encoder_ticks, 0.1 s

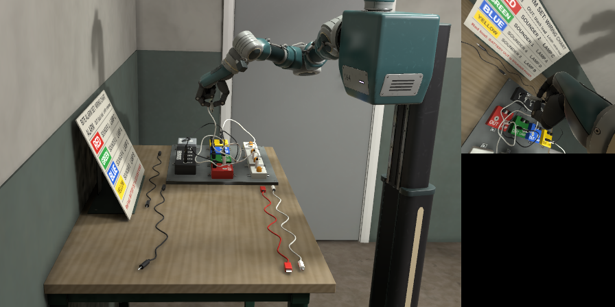R joints -25 69 25 137 40 -86 44, 387 -370 234, -5 -21 -98, 97 -24 0, 1, tips 17 34 106, 19 56 108, 7 44 65, -10 42 58, -21 41 53. Torso joints 809. Base. Camera 775 1261 591, -26 -92 -29, -97 26 3
1759,2828,2331,3611,2500,1073,2546,1,17,34,106,19,56,108,7,44,65,-10,42,58,-21,41,53,809,0,0,2048

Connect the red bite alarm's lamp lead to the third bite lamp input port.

1654,2747,2476,3612,2463,1069,2376,1,18,39,104,19,53,106,7,44,65,-10,42,58,-21,41,53,809,0,0,2048
